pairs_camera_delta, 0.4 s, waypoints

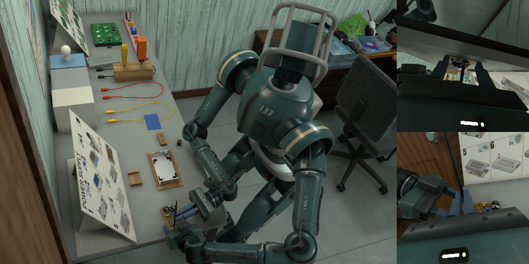R -71 292 1213, -87 38 -31, -49 -66 57, 6. L -80 330 1241, -34 -12 93, -93 16 -32, 61. Base. Camera 1129, 12 -70 -70

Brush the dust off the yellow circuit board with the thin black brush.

R: position x=+3 y=+5 z=-2 rotation rx=+0.1 ry=+0.1 rz=+0.0 grip=-6 | L: position x=+0 y=+0 z=+0 rotation rx=-0.1 ry=-0.1 rz=+0.1 grip=-10 | base forward=+0 left=+0 turn_left=+0.0
